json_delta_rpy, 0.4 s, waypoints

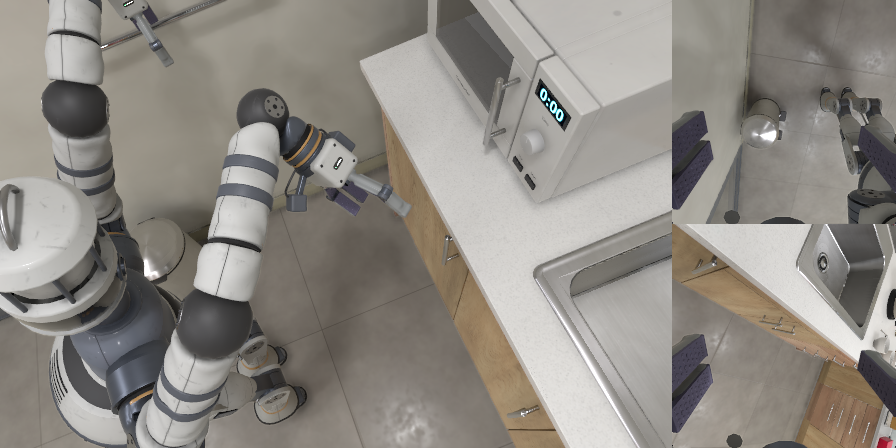R 504 -111 1122, 40 -55 -73, 27 -69 67, 120. L 324 418 1167, 0 0 -100, 0 -100 0, 120. Camera 381 -399 1747, 7 44 -90, 86 -48 -17

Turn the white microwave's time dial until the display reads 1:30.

{"right": {"position": {"x": 118.3, "y": 15.2, "z": -23.7}, "rotation": {"roll": -20.2, "pitch": -8.2, "yaw": 19.6}, "grip": 0.57}, "left": {"position": {"x": 0.0, "y": -0.1, "z": 0.0}}}
